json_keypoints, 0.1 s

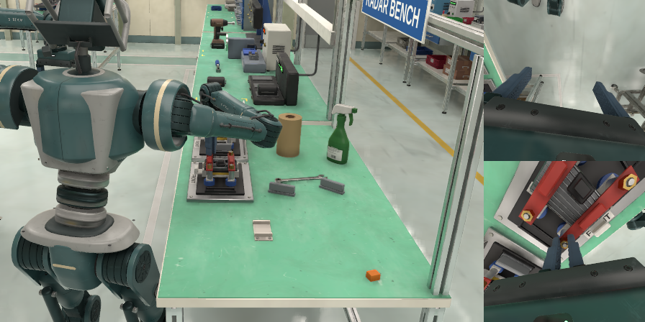R 475 -203 943, 0 -1 -100, -94 34 0, 13. L 328 256 1163, 0 0 -100, 0 100 0, 110. Base. Camera -1142 -662 1619, 90 19 -39, 22 -97 3
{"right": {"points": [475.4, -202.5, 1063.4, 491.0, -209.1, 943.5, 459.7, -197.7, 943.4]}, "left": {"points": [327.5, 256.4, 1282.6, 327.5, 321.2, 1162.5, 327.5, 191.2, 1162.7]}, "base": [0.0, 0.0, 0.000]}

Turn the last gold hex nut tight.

{"right": {"points": [476.4, -202.6, 1063.5, 487.0, -206.4, 943.6, 467.9, -199.3, 943.4]}, "left": {"points": [328.1, 256.5, 1282.3, 328.1, 321.3, 1162.3, 328.0, 191.3, 1162.4]}, "base": [0.2, 0.1, 0.000]}
